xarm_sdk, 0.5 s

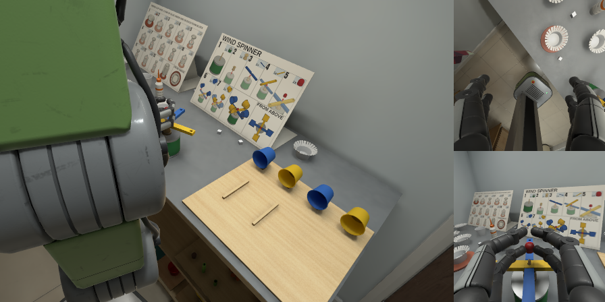R 457 88 166, 97 22 -7, 22 -98 -1, 4, tips 18 -10 145, 18 10 144, -18 13 146, -18 -13 146. L 374 395 234, 0 0 -100, 64 -77 0, 126, tips 18 74 147, 18 -74 147, -18 -74 147, -18 74 147. Base. Camera -10 -399 568, 67 38 -63, 57 -81 12
right.set_servo_cartesian([457.0, 88.3, 166.2, -172.6, -86.2, 5.4])
right.set_gripper_position(27)
right.move_thumb(18.5, -10.0, 144.6)
right.move_index(18.4, 10.1, 144.1)
right.move_middle(-18.4, 13.3, 145.9)
right.move_ring(-18.4, -13.4, 145.7)
left.set_servo_cartesian([373.5, 394.9, 233.6, 180.0, 0.2, 40.0])
left.set_gripper_position(850)
left.move_thumb(18.4, 74.0, 146.6)
left.move_index(18.4, -74.1, 146.5)
left.move_middle(-18.4, -74.1, 146.5)
left.move_ring(-18.4, 74.1, 146.5)
base.move(0.0, 0.0, 0.0)

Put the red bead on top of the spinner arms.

right.set_servo_cartesian([456.5, 89.2, 160.7, -174.3, -87.0, 7.5])
right.set_gripper_position(56)
right.move_thumb(18.5, -12.7, 145.4)
right.move_index(18.4, 13.4, 145.4)
right.move_middle(-18.4, 10.1, 144.8)
right.move_ring(-18.4, -10.1, 145.4)
left.set_servo_cartesian([373.7, 394.9, 233.5, 180.0, 0.2, 40.0])
base.move(0.1, 0.0, 0.0)
